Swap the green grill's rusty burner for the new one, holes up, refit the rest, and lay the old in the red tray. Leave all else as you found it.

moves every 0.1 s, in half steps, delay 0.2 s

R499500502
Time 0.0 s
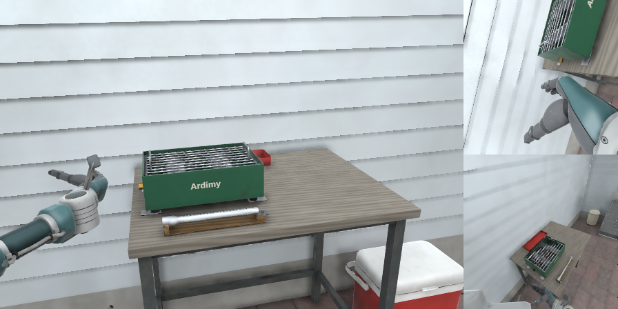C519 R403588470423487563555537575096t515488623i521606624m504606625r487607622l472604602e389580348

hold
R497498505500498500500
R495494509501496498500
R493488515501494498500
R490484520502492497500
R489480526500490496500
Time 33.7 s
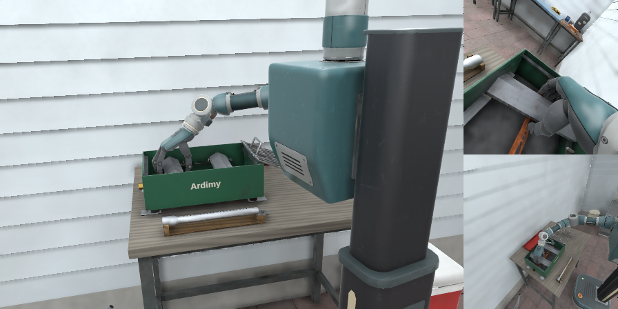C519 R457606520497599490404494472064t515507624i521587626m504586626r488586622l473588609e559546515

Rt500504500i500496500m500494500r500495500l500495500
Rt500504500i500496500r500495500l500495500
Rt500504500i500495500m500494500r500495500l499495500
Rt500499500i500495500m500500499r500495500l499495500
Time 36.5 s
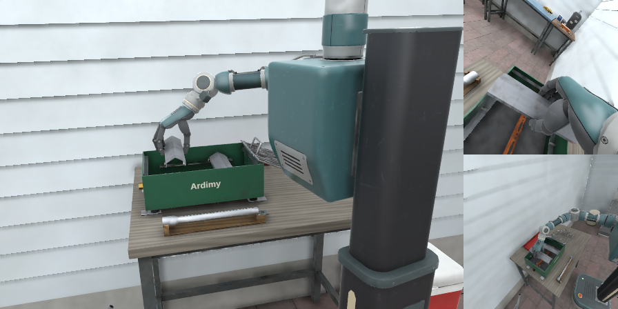C519 R460588521495599491402494481051t515513624i521579625m504578625r487578621l472575609e565534518

R588478547501528498500
R595476548501530498500
R595474551498532499500
R595476551498532499500e593470498
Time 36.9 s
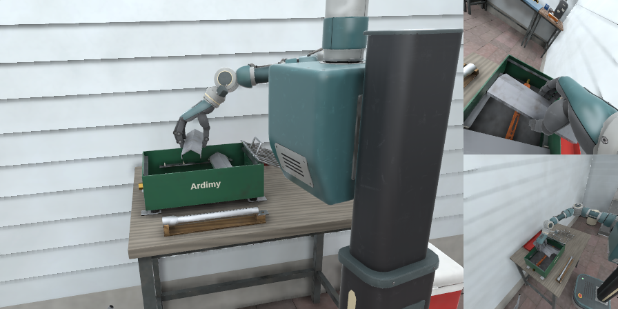C519 R477584530494599492400494499051t515513624i521579625m504578625r487578621l472575609e583528521

R595476551500532500500e589470493
R596476549501532498500e587474488
R596478549499530497500e582484485
R595478551499530497500e577486481
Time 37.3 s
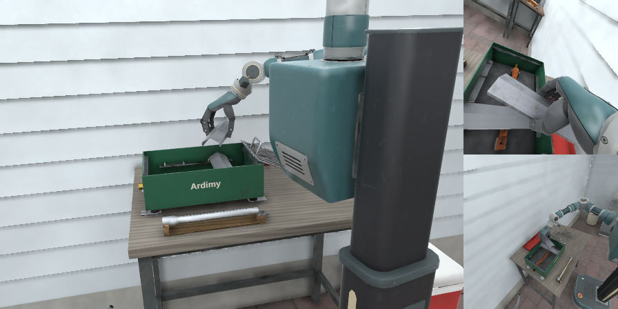C519 R497579541492599493403494522051t515513624i521579625m504578625r487578621l472575609e602522519

R595480551500532500500e577486477
R598484551501532498500
R598488551501532498500
R596494549499530497500
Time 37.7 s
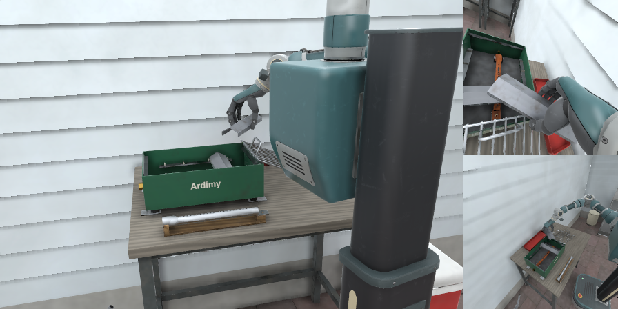C519 R517576552491599494410494543051t515513624i521579625m504578625r487578621l472575609e618519515

R596506549498530499500e559504473
R594514550500532500500
R590526548501532498500
R588538544501532498500
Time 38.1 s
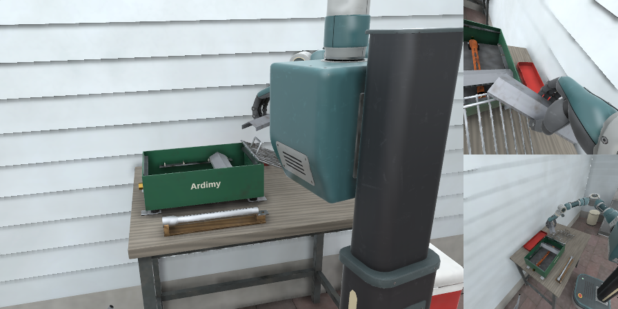C519 R537577563490599496422495562051t515513624i521579625m504578625r487578621l472575609e631520509

R586550543501530498500i499490499m501492498r501497500
R583554544501530498500e529518483
R582558543499532497500
R582556543500532500500
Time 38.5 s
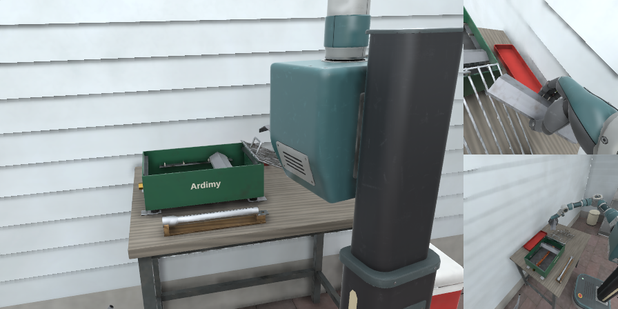C519 R555587573490599498437495578051t515513624i521579625m504578625r488578622l472575609e639525505

R583556541500532500500
R583558541501532498500
R577560540501532498500e503516499
R570566536501530498500
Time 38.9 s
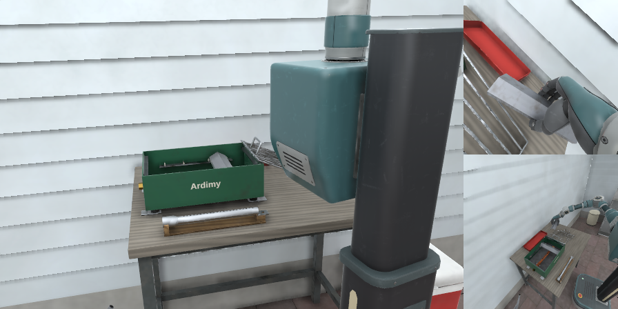C519 R572599582490599499456496590051t515513624i521579625m504578625r488578622l472575609e642529503

R556568527501524498500
R542570519501518498500
R526564511500512500500
R511556505500508500500
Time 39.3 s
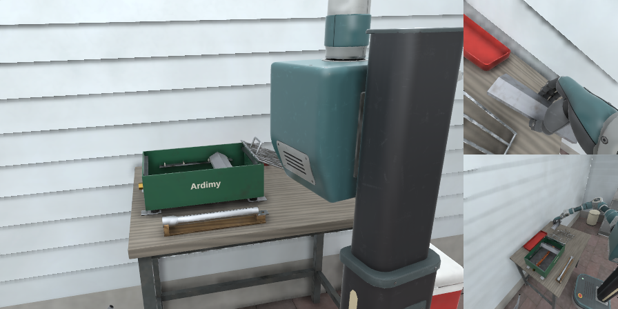C519 R584613589490600501473496596051t515513624i521579625m504578625r488578622l472575609e641533504

R503542499
R499530497e488512509
R499518497e488502509
R498510496e492504505
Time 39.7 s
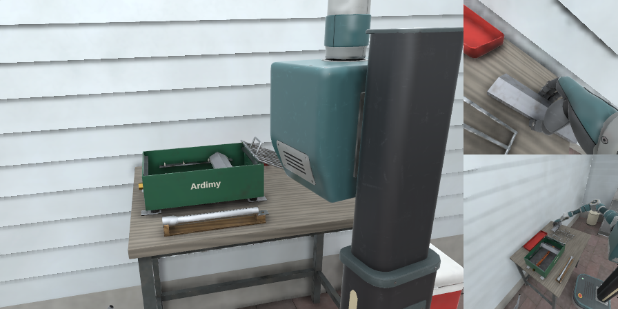C519 R586623590490600501476497597051t515513624i521579625m504578625r488578622l472575609e639537506

Re496504502
hold
hold
hold
